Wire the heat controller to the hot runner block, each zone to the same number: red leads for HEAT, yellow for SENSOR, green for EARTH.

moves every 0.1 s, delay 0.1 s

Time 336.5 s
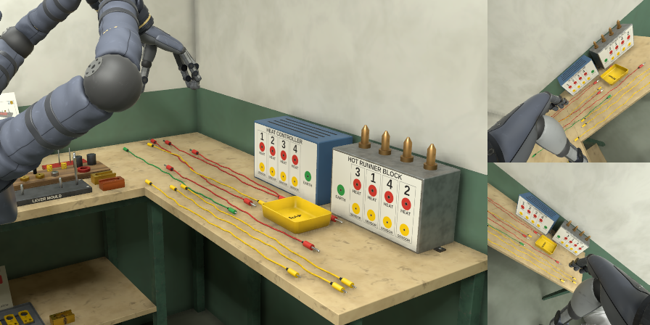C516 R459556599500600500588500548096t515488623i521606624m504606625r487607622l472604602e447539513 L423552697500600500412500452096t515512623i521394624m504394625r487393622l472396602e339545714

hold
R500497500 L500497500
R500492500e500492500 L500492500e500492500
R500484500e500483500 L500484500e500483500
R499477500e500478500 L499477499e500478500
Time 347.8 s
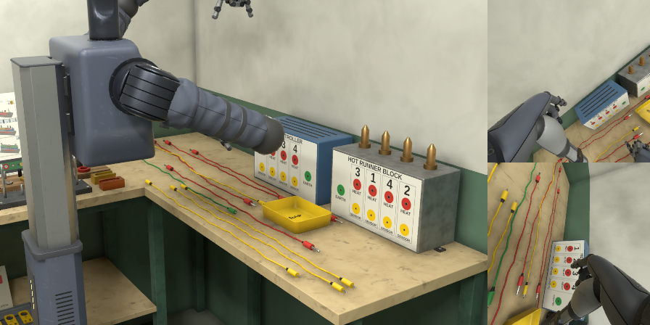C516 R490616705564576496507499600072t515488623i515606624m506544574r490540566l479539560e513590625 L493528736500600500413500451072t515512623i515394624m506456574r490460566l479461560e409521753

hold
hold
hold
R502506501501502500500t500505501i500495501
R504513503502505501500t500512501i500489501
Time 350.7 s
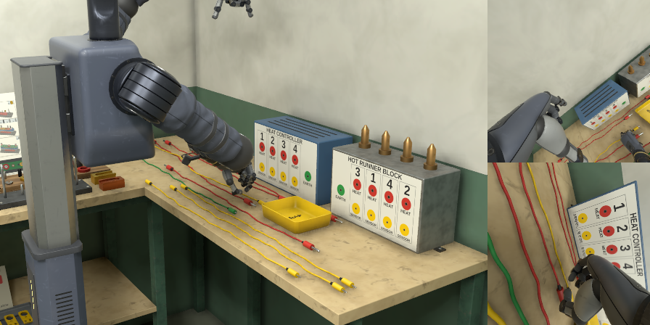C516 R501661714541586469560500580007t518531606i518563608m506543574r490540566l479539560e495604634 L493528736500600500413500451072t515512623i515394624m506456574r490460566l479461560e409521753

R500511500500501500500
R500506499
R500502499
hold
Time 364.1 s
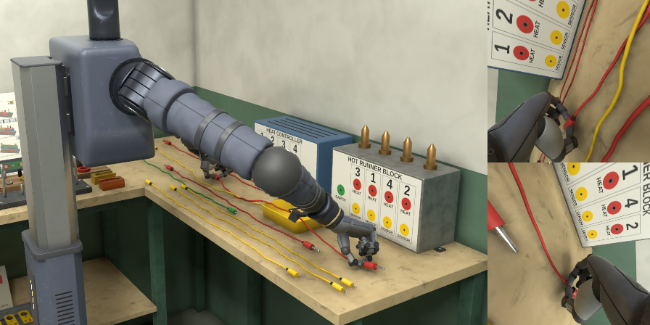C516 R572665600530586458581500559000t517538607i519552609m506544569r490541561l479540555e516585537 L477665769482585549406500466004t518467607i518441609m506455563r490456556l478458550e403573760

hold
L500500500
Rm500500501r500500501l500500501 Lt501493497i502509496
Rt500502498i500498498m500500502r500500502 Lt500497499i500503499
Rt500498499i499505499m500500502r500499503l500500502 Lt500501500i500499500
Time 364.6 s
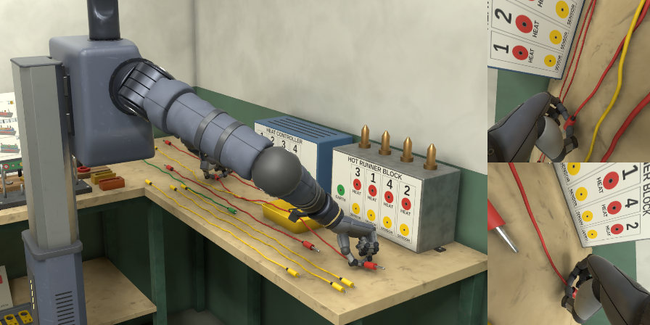C516 R572665600530586458581500559000t517538607i519552609m506544569r490541562l479540556e516585537 L477665770482585549406500466004t518468607i518441609m506455563r490456556l478458550e403573760

Rt500494500i499509499m500500502r500499503 Lt500502500i500497500
Ri499509499m500500502r500500502l500500502 Lt500504500i500496500
Ri499506500m500500502r500500502 Lt500505500i500496500
Rt500499500m500500502 Li499494499m500501505r500502504l500502504
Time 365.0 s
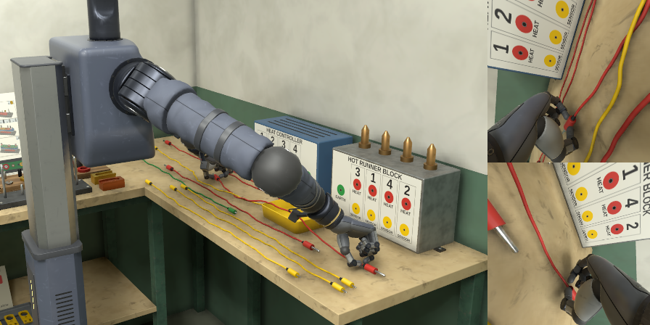C516 R572665600530586458581500559004t517533607i518560607m506544572r490540565l478540558e516585537 L477665769482585549406500466008t518470607i518438609m506455563r490456556l478458550e403573760

Rm500500502l500499501 Lt499501500i499496499m500502507r500501503l500501503
Lm500502508r500502507l501502505
Lm500500506r500501504
Rl501500500 Lm500499504r499500504l500500502
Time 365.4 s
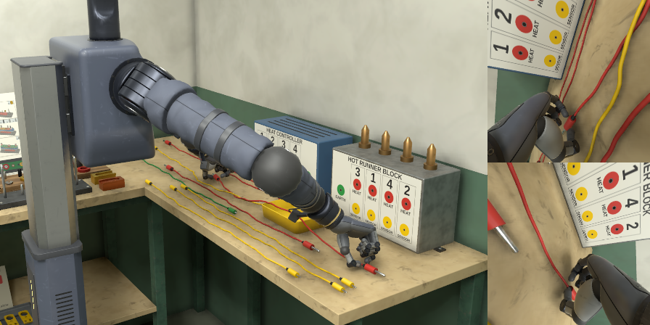C516 R572665600530586458581500559006t517532607i518563608m506543574r490540566l478539559e516585537 L477665769482585549406500466013t517473607i517433608m506457570r490458560l478460554e403573760

Ri500499500 Lr500500502l500500502
R500499500 Lr500500502
R499496500 L500498500m500500501r500500502
R498492502 L500495500r500500502l500500502
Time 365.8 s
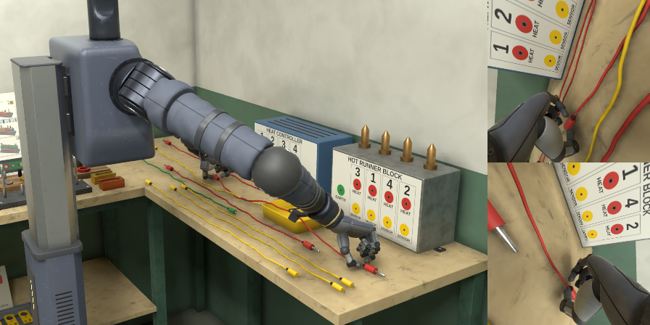C516 R572665600530586458581500559006t517532607i518562608m506543574r490540566l479539559e516585537 L477665769482585549406500466013t517473607i517433608m506456574r490459564l478461557e403573760

R496486508 L499492500r500501501
R492481515 L498490501r500501501l501500501
R487478525500499500500e507497509 L498488502500499500500l501500501
R482478534500498501500e510499515 L497488503500498500500
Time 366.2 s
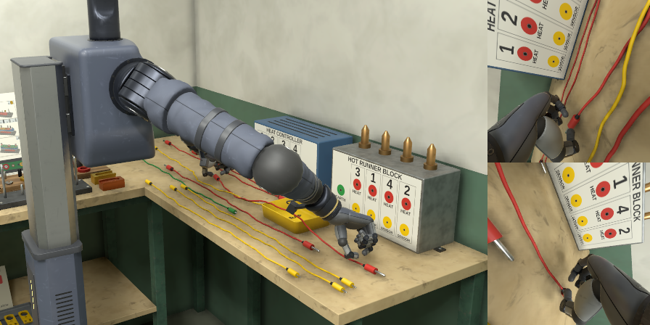C516 R570659604531586459581500559006t517532607i518562608m506543574r490540566l479539559e518584538 L476662770482585549406500466013t517473607i517433608m506457574r490460566l479461559e401571761

R478482542501497501500e511505522 L496489504
R475487547501497501500e512511530 L496491504500498500500
R474492551e512516537 L496492505500498500500
R472497553500497501500e510518543 L494493506500497500500
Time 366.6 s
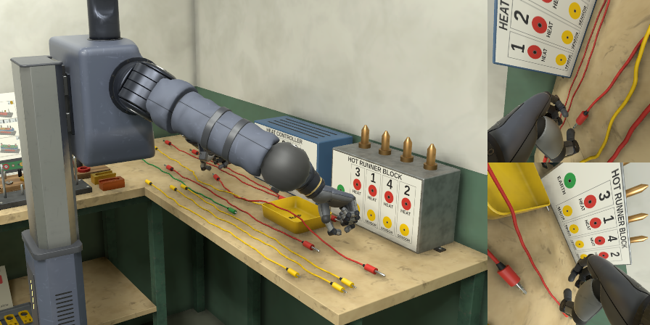C516 R560651623531587461578500562006t517532607i518562608m506543574r490540566l479539559e522588551 L475657771481585548407500463013t517473607i517433608m506457574r490460566l479461560e398569761

R472499554501497501500e508517546 L493495507500497500500
R472499554501497500500e506516548 L493497507500497500500
R472499555501497500500e503516550 L492499507500497500500
R472499554501497501500e499514551 L492500507500497500500
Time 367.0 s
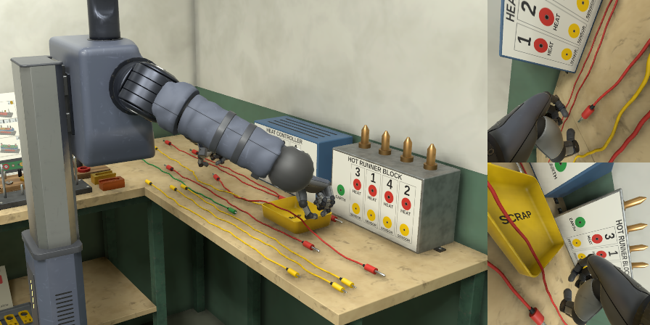C516 R549651644532587463576500565006t517532607i518562608m506543574r490540566l479539559e525593566 L472655774479585548408500460013t517473607i517433608m506457574r490460566l479461560e396568761

R471499554501497501500e496511552 L492500508500496500500
R471498554501497501500e493509553 L492500508500496500500
R471499554501497501500e490508552 L492501508500497500500
R472499554501497501500e486507551 L492501508500497500500
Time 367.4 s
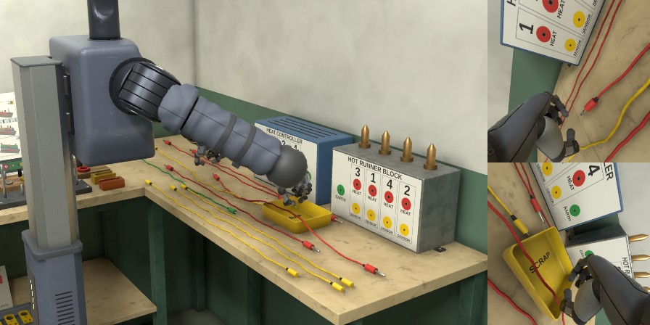C516 R536651667532588465573500568006t517532607i518562608m506543574r490540566l479539559e523599589 L469655777477586546411500455013t517473607i517433608m506457574r490460566l479461560e394567761

R473502551501497500500e483505549 L492500508500496500500
R475505548501497500500e481504544 L492500508500496500500
R479510541501497500500e481504537 L492500507500497500500
R483514532501498501500e482504529 L492500507500497500500
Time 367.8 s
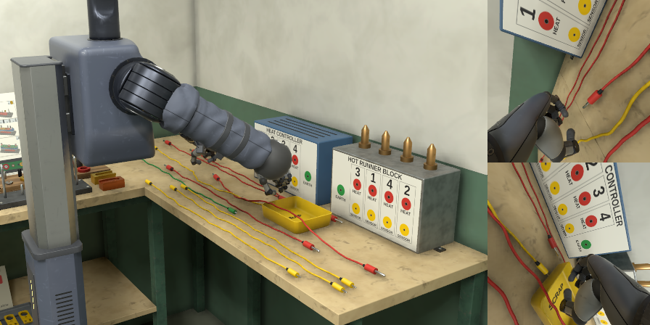C516 R524651689533589467570500571006t517532607i518562608m506543574r490540566l479539559e516601610 L465656781475586545413500450013t517473607i517433608m506457574r490460566l479461560e392567761

R488514522 L493500507500497500500
R493511513501499500500 L494500506500497500500
R496507506 L496500503500498500500
R499503502 L498500502
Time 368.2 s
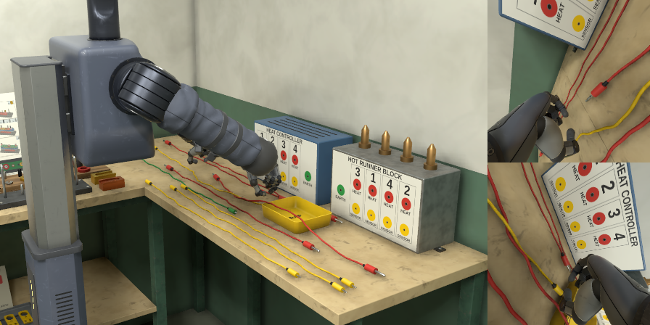C516 R519657700533589468568500573006t517532607i518562608m506543574r490540566l479539559e509603620 L462656784473586544415500447013t517473607i517433608m506457574r490460566l479461560e390567761

L499500501500499500500
hold
hold
R500503499
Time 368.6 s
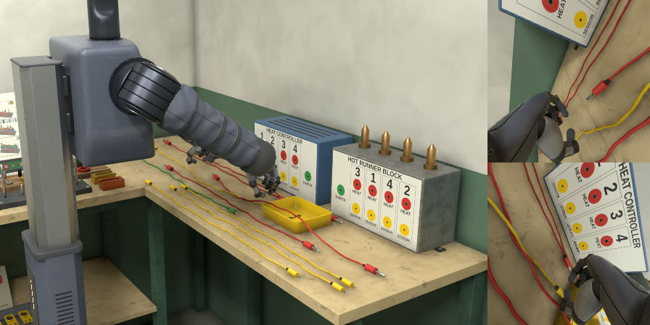C516 R518658701533589469568500573006t517532607i518562608m506543574r490540566l479539559e508603620 L461656784472586543416500445013t517473607i517433608m506457574r490460566l479461560e389567761

R500507499501500501500
R500512500
R500514500
R499515500501501501500
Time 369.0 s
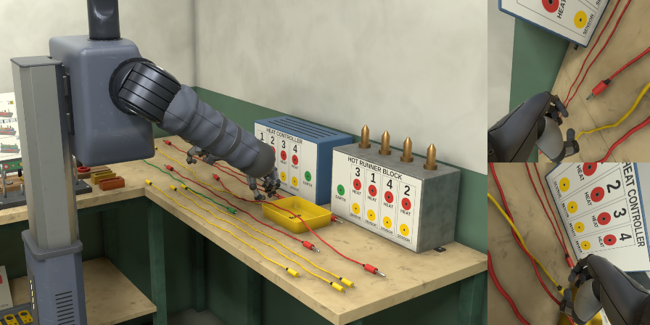C516 R518661701532590470568500573006t517532607i518562608m506543574r490540566l479539559e508604620 L461656784472586543416500445013t517473607i517433608m506457574r490460566l479461560e389567761

R499513500
R499509500
R499506500
hold
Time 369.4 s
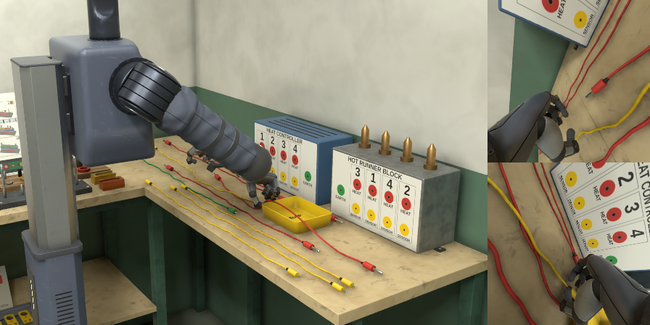C516 R518666701531590470569500573006t517532607i518562608m506543574r490540566l479539559e506606620 L461656784472586543416500445013t517473607i517433608m506457574r490460566l479461560e389567761

hold
Rt501500500
hold
hold
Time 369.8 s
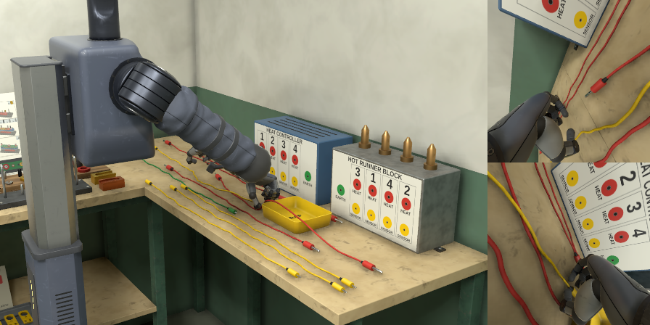C516 R518667701531590470569500573006t517532607i518562608m506543574r490540566l479539559e505607620 L461656784472586543416500445013t517473607i517433608m506457574r490460566l479461560e389567761

hold
Lt500499500i500501500
Rt500505500i501495500 Lt500499499i500501499
Lt501491496i502509496m500500498r500500498l500500499
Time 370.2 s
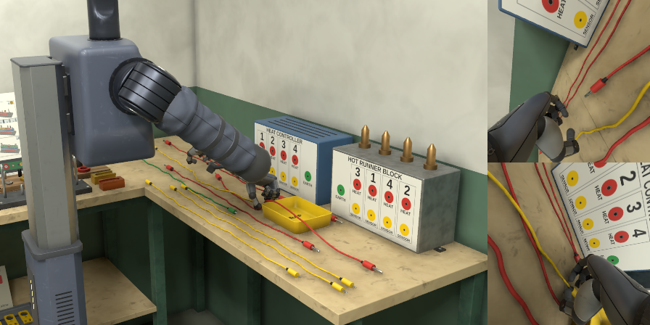C516 R518667701531590470569500573006t518532607i518562608m506543574r490540566l479539559e505607620 L461656784472586543416500445012t517472607i517433608m506457574r490460566l479461560e389567761

Ri501495500 Lt500496500i500504500m499500500r499500500l500501500
Ri500495500 Lt501493498i501507498m500500499r500500499l500500499
Lt502485493i503514493m500500497r500500497l500500498
Rt500501500i500495500 Lt500501500i500503500m500500501r501500500l501500500
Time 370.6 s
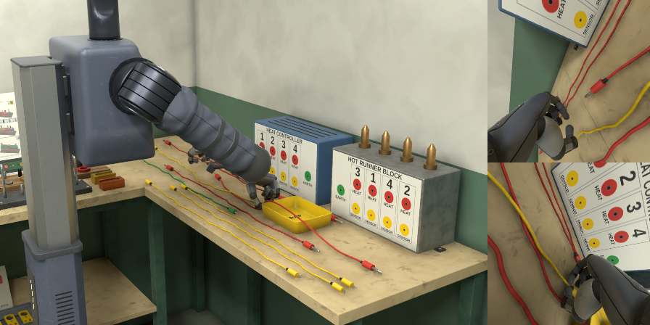C516 R518667701531590470569500572000t517537607i519555608m506544574r490540566l479539559e505607620 L461656784472586543416500445001t518465605i519441606m506457573r490460565l479461559e389567761

Rt500503500i501495500 Lt499506503i498494503r500500502l500500501
Rt500499499i500499499 Lt499509504r500500502
Rt502514491i503487491m500500498r500500498l500500499 Li498495502l500500501
Rt504525482i506477482m500500497r500500497l500500497
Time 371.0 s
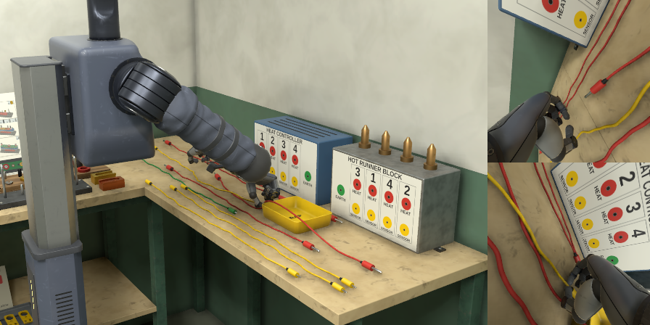C516 R518667701531590470569500572000t517536607i519554608m506544574r490540566l479539559e505606620 L461656784472586543416500445005t518467606i519439607m506457574r490460566l478461559e389567761

Rt504525482i506477482m500500497r500500497
Rt503520487i505481486m500500497r500500497l501501497
Rt502516490i503485489m500500497r500500497
Rt502513493i503488492m500500497r500500497l501501498
